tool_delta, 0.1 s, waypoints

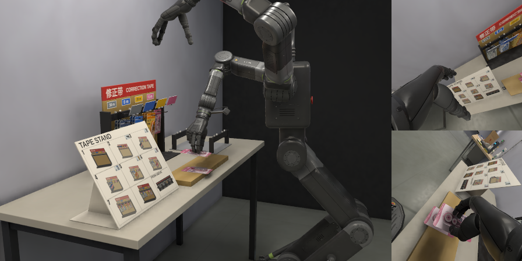R 10 433 1768, -6 100 2, -41 -1 -91, 27, tips 15 26 124, 24 68 125, 6 66 125, -10 40 60, -21 40 54. L -74 -25 1452, 0 100 0, 97 0 -26, 96, tips 15 12 123, 21 -106 124, 4 -106 125, -13 -107 122, -28 -104 102. Base. Camera 542, 0 19 98, 100 1 0

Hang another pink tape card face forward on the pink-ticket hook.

R451444473498466502485t501516496i499493498m500493497r500501497l500502497 L501500500500500500500 B500500500
